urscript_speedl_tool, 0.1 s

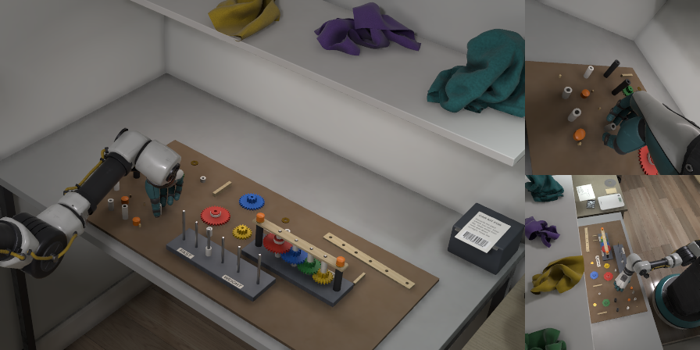R -172 1232 1523, 0 100 0, -2 0 100, 21, tips 15 29 124, 21 65 125, 4 65 125, -12 66 122, -27 67 109. Base. Camera 1263, 3 60 80, 100 -5 0

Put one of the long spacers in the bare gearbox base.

speedl(in_tool([0.000, 0.000, 0.000, 0.00, 0.00, 0.00]), a=5)
rq_move(217)
set_thumb([0.000, 0.049, 0.000])
set_index([0.000, -0.050, 0.000])
set_middle([0.000, -0.049, 0.000])
set_ring([0.000, -0.052, -0.001])
set_little([-0.001, -0.050, 0.000])
set_base([0.000, 0.000, 0.00])
